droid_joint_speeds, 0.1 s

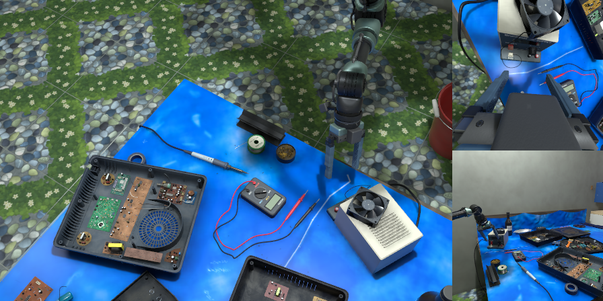R joints -42 -29 -22 130 -2 -76 -49, 136 293 754, 10 44 -89, 94 25 23, 80. Torso joints 592. Camera 529 906 1916, -7 -53 -84, -98 20 -4

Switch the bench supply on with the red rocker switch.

[-0.05, -0.35, 0.37, 0.20, 0.39, 0.52, -0.39, 0.00, 0.000]
